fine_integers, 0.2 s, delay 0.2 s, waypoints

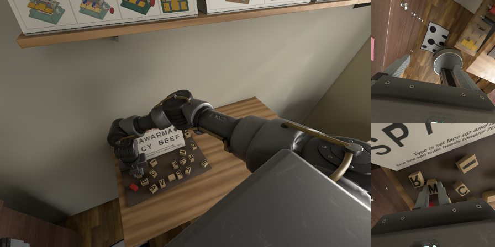R 522 -55 31, 0 0 -100, -28 -96 0, 21. L 399 345 204, 0 0 -100, 0 -100 0, 110. Base. Head -35 47. Camera 115 -45 744, 56 -39 -73, -57 -82 0
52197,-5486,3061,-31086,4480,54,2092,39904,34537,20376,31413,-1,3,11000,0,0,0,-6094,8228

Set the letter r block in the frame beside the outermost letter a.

52195,-5496,3995,-31046,4643,-29,2992,39894,34486,20371,31411,0,-2,11000,1,-5,1,-6040,8233
